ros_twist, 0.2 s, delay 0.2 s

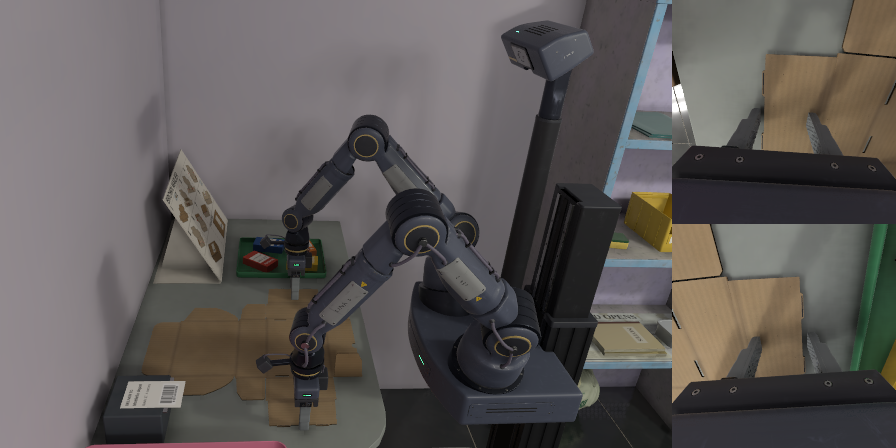R 460 -300 14, 0 6 -100, -1 -100 -6, 57. L 461 184 15, 0 -7 -100, 0 -100 7, 58. Base. Camera 552 1126 908, -12 -90 -43, -99 10 7

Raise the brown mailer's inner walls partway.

right_twist: {linear: {x: 0.003, y: 0.004, z: 0.004}, angular: {x: 0.00, y: 0.00, z: 0.00}}
right_gripper: {position: 0.056}
left_twist: {linear: {x: -0.001, y: -0.005, z: 0.004}, angular: {x: -0.01, y: -0.01, z: 0.00}}
left_gripper: {position: 0.055}
cmd_vel: {linear: {x: 0.000, y: 0.000}, angular: {z: 0.00}}
